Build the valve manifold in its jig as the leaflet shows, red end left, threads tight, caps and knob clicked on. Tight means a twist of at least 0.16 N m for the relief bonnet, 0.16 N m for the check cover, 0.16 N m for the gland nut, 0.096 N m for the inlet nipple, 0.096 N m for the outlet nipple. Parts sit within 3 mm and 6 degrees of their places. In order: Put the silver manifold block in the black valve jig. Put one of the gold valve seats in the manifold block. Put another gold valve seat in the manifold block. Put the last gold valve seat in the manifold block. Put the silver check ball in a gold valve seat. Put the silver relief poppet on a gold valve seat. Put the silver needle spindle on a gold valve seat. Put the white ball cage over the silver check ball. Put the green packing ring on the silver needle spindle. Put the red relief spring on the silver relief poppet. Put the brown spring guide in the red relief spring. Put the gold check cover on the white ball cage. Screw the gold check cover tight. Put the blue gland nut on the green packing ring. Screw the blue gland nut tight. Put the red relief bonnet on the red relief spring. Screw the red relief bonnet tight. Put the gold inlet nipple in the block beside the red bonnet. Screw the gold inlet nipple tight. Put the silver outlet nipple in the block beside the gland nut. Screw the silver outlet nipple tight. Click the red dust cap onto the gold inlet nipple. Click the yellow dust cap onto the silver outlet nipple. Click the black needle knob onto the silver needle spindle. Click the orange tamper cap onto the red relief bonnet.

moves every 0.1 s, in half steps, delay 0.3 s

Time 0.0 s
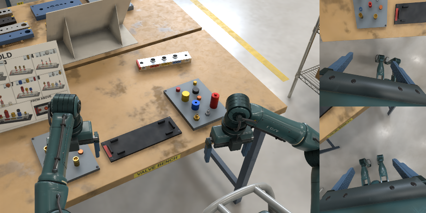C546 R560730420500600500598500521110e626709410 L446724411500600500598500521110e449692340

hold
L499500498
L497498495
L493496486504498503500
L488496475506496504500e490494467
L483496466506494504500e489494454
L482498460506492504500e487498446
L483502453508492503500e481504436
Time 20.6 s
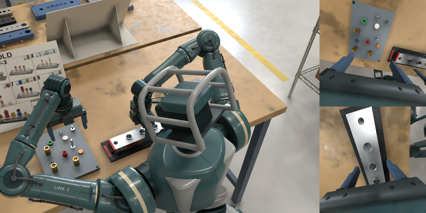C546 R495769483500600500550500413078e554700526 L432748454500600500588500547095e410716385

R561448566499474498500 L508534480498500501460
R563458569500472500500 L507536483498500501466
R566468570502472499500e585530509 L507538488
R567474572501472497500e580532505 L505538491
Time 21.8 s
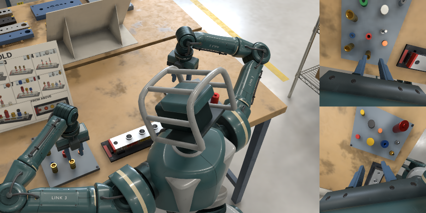C546 R534746525499600500590501456048e604719530 L435770447499600500588501547034e408725377

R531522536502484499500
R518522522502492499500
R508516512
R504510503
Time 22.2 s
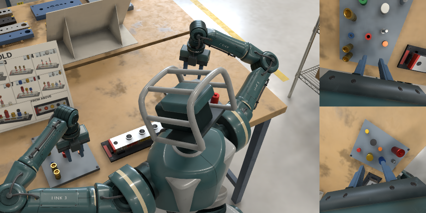C546 R544749536499600500596501471048e612726528 L435771447499600500588501547034e408726377

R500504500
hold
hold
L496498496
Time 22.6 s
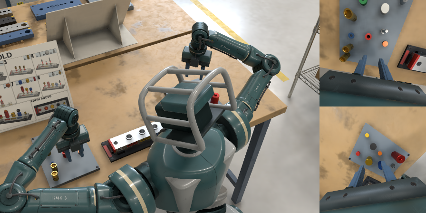C546 R546751537499600500596501472048e613728527 L435771447499600500588501547034e408726377

L488496490
L471490474
L455486458501500502500
L444486445
L440492442
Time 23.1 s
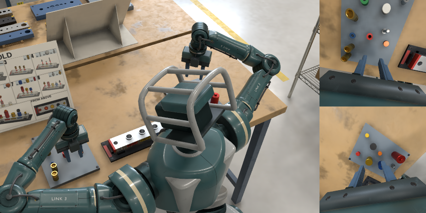C546 R546752538500600500596501472048e613728527 L432770445499600500588501547034e408727374

L453506454
L470516470
L487516487
L496510496
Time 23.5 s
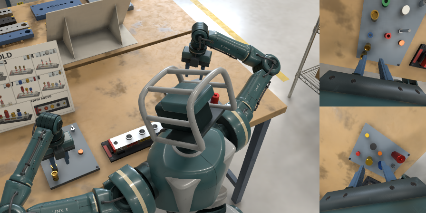C546 R545751537499600500596501472048e613728527 L421768434499600500588501547034e411732360

hold
L500502500
hold
hold
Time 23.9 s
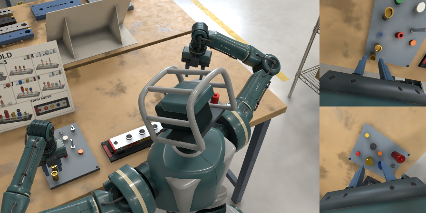C546 R546751537499600500596501472048e613728527 L418771432499600500588501547034e412734358

hold
L501504502
L501510502
L502516499
L502518499
L500514500
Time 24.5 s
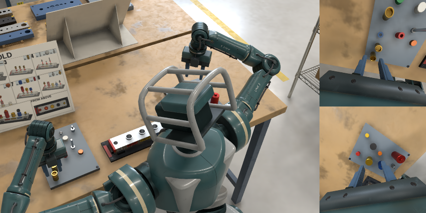C546 R546751537500600500596501472048e613728527 L418772432498600500588501547034e412734358

L500508500
L500504500
hold
hold
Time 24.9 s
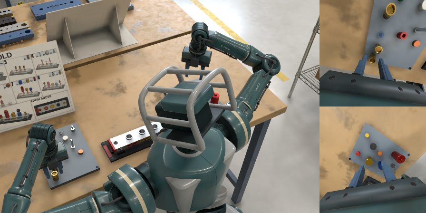C546 R545751537500600500596501472048e613728527 L419775432499600500588501547034e412735358

L500500500500500500466
hold
hold
hold
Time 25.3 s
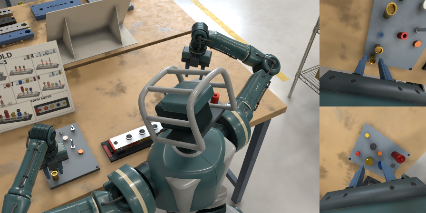C546 R545751537500600500596501472048e613728527 L419775432499600500588501547029e412735358

hold
hold
hold
hold
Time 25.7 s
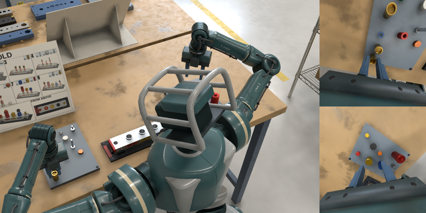C546 R545751537500600500596501472048e613728527 L419775432499600500588501547019e412735358

L500494500
L504486503
L514470511
L530456521e492470529
L553452534
L572456547
L582464553
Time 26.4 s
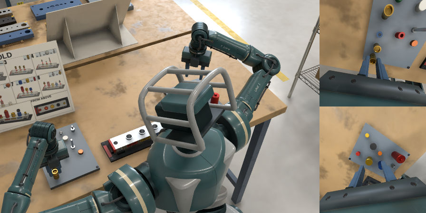C546 R545751537500600500596501472048e613728527 L422769434498600500588501547019e411732361

L586472556
L588478557e501448587
L588482557e509446589
L587484558e515452593
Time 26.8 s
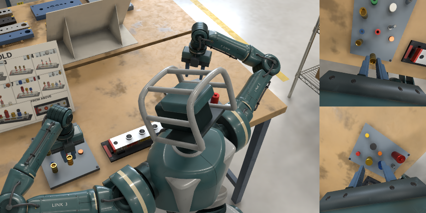C546 R545751537500600501596501472048e613728527 L439761445498600500588502547019e409722378

L587488559e521456597
L589492559e529462599
L590492560e537464598
L589496559e544468594
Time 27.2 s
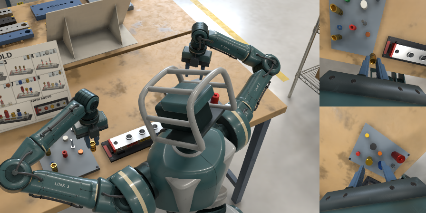C546 R545751537500600501596501472048e613728527 L455758455498600500588502547019e412711398

L589498559e551472591
L589500559e557476588
L588504561e562482585
L587508559e566488579
